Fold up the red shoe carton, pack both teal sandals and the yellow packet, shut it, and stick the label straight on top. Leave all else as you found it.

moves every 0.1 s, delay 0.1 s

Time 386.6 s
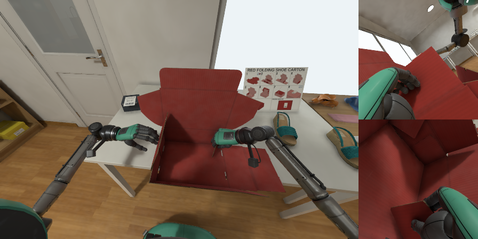C543 R550630334506595531404497526000t516544623i519558626m505552626r488547621l472548608e599594239 L473611323574567492433574506074t515497625i521409625m504407625r488409622l472407608e409598251 E507539

L526509497502500519500
L519511498502500521500m500498500
L514512499503500521500
L511514499503500521500
Rt502530484 L506516499502500521500
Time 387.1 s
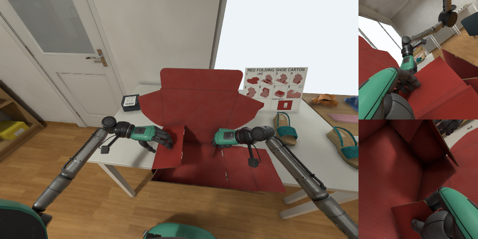C543 R550630334506595531404497527000t516544623i519558626m505552626r488546621l472548608e599594239 L482616322548588495413548509073t515497625i521409625m504408625r488409622l472407608e407595255 E507539

L502517500501500519500m500499501
L500510500500500508500
L499501500499500496500m500501502
L499494500498500488500m500501502
L500490500498500487500m500502501
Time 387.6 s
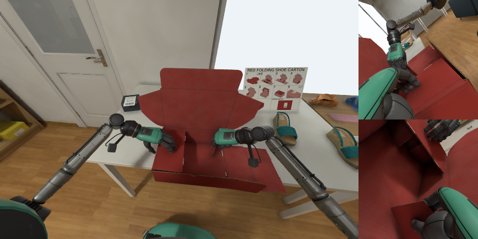C543 R549630334506595531404497527000t516544623i519558626m505552626r488547621l472548608e599594239 L483619322537593496408537509074t515497625i521409625m504407626r488409622l472407608e406595256 E507539

L500493500499500491500
L500498500500500497500m500502500
L500505500501500505500
L500509500501500511500
L500512500501500514500
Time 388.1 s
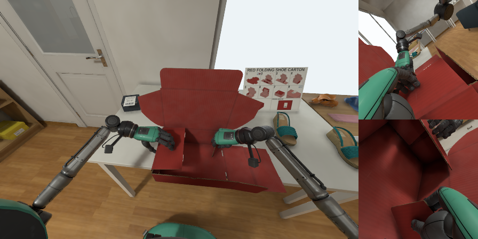C543 R549630334506595531404497527000t516544623i519558626m505552626r488547621l472548608e599594239 L483618322543590496410543509074t515497625i521409625m504408626r488409622l472407608e406595256 E507539

L500513500501500515500
L498513500501500515500m500503500
L497511501501500514500m500503499
L498507501501500509500
hold
